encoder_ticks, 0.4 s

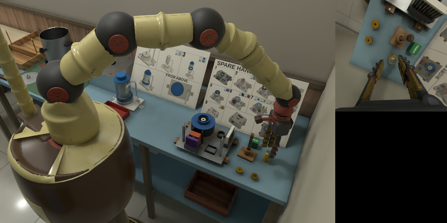R joints 40 53 27 56 0 43 8, 590 -470 85, 0 -1 -100, 74 67 0, 46. Torso joints 426. Base. Camera -236 -665 969, 55 50 -67, 66 -75 -2
2503,2655,2357,2682,2046,2538,2137,46,426,0,0,2048

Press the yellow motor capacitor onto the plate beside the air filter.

2499,2672,2353,2668,2046,2539,2142,46,426,0,0,2048
